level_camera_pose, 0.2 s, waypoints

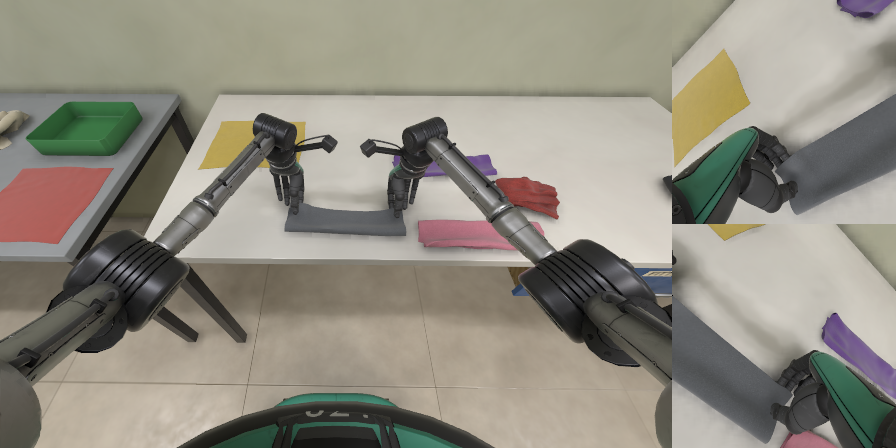R 149 528 456, 1 90 -43, 0 43 90, 25, tips 16 29 124, 21 69 126, 4 69 126, -13 67 122, -29 72 110. L -99 526 467, 0 90 -43, 1 -43 -90, 26, tips 15 -27 124, 22 -68 126, 5 -68 126, -13 -74 123, -29 -72 110. Base. Head 0 49. Camera 1360, 0 79 61, 100 0 0
R537632364501590457500543590025t500500500i500500500m500500500r500500500l500500500 L475632367500590457501457410026t500500500i500500500m500500500r500500500l500500500 B500500500 E500500

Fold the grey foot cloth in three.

R537632364501590457499543590044t500488500i500506499m500507499r500507499l501504499 L475631367500590457501457410042t500508500i499493500m499493499r500498499l501495499
